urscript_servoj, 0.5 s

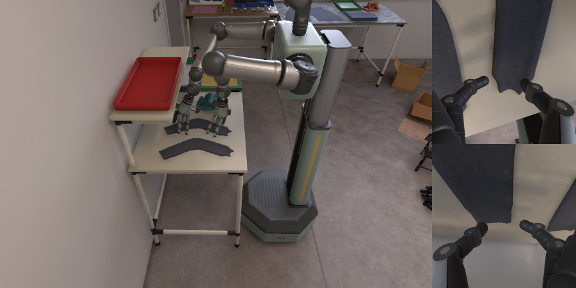R joints 91 16 -124 85 -33 -17 40, 661 -19 51, 47 24 -85, -44 90 0, 48, tips 0 -34 145, 23 103 129, 0 31 146, -23 99 132. L joints 103 4 -128 113 -50 -7 -104, 406 -2 58, 8 -5 -100, -48 -88 1, 46, tips 0 33 145, 23 -103 129, 0 -31 147, -23 -103 129. Torso joints 770. Base. Camera 367 1243 1039, 4 -74 -67, -100 -3 -2
servoj([1.5919, 0.2792, -2.1601, 1.4814, -0.5768, -0.3054, 0.7068]) # right
rq_move(159) # right
set_thumb([0.000, -0.034, 0.145]) # right
set_index([0.023, 0.103, 0.129]) # right
set_middle([0.000, 0.031, 0.146]) # right
set_ring([-0.023, 0.099, 0.132]) # right
servoj([1.7996, 0.0622, -2.2258, 1.9730, -0.8642, -0.1148, -1.8144]) # left
rq_move(163) # left
set_thumb([0.000, 0.033, 0.145]) # left
set_index([0.023, -0.103, 0.129]) # left
set_middle([0.000, -0.031, 0.147]) # left
set_ring([-0.023, -0.103, 0.129]) # left
set_torso([0.770])
set_base([0.000, 0.000, 0.0000])

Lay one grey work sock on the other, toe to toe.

servoj([1.5665, 0.2707, -2.1655, 1.4532, -0.5581, -0.3061, 0.6902]) # right
set_middle([0.000, 0.032, 0.147]) # right
set_ring([-0.023, 0.104, 0.128]) # right
servoj([1.7690, 0.0559, -2.2452, 1.9439, -0.8497, -0.1312, -1.8362]) # left
set_thumb([0.000, 0.032, 0.145]) # left
set_middle([0.000, -0.030, 0.147]) # left
set_base([0.000, 0.000, 0.0002])
